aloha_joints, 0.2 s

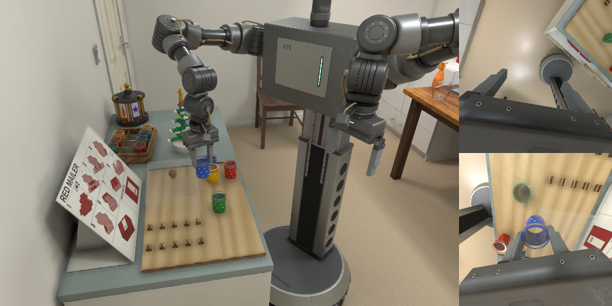R joints 103 14 -116 103 -65 7 102, 497 -115 180, 0 0 -100, 97 -24 0, 48. L joints 140 50 -126 128 -75 27 150, 408 352 358, 0 0 -100, -19 -98 0, 110. Torso joints 842. Base. Camera 1099 646 801, -59 -62 -52, -72 70 -1
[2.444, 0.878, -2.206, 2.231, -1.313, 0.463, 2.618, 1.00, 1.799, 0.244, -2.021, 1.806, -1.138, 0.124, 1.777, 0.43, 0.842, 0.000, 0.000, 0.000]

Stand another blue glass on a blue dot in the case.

[2.445, 0.878, -2.206, 2.232, -1.314, 0.463, 2.619, 1.00, 1.815, 0.382, -2.059, 1.851, -1.135, 0.111, 1.605, 0.39, 0.842, 0.000, 0.000, 0.000]
